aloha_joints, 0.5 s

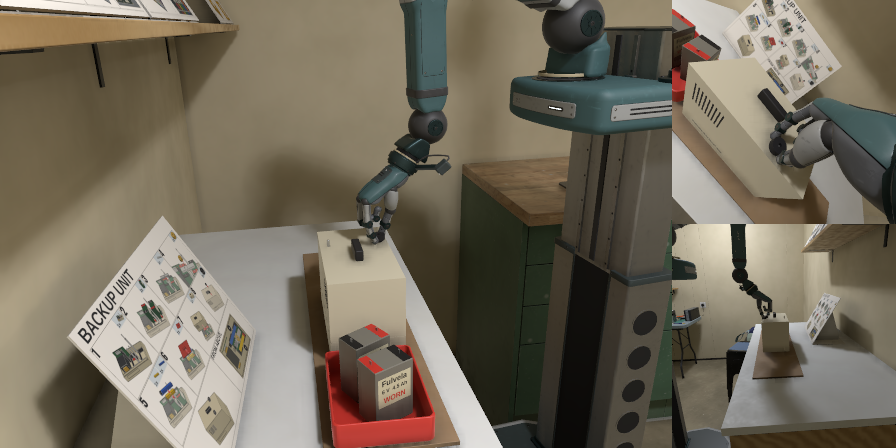R joints -2 51 131 -39 -2, 483 30 185, 0 -2 -100, 100 7 0, 1, tips 3 36 124, 29 60 126, 7 45 70. Torso joints 952. Camera 785 1007 587, -20 -92 -35, -97 23 -5
[-0.038, 0.893, 2.288, -0.681, -0.039, 0.01, 0.003, 0.036, 0.124, 0.029, 0.060, 0.126, 0.007, 0.045, 0.070, 0.952]

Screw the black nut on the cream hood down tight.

[-0.038, 0.893, 2.288, -0.682, -0.039, 0.00, 0.018, 0.043, 0.121, 0.019, 0.050, 0.122, 0.007, 0.045, 0.069, 0.952]
